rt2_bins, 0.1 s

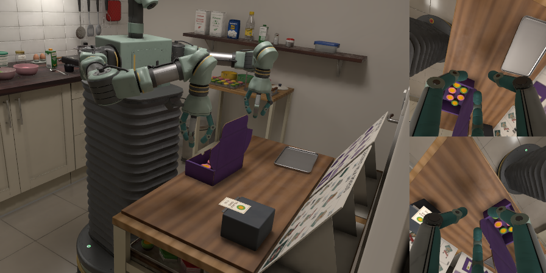R 549 -187 1031, -3 0 -100, -50 87 2, 44, tips 0 -30 147, 26 15 147, -26 15 147. L 507 232 1030, -3 0 -100, 50 87 -1, 44, tips 0 30 147, 26 -15 147, -26 -15 146. Base. Camera 1235 -975 1454, -59 72 -37, 75 65 8

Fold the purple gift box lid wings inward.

0 128 128 128 128 128 128 176 128 128 128 128 128 128 128 128 128 128 128 128 128 128 128 175 128 128 128 128 128 128 128 128 128 130 118 133
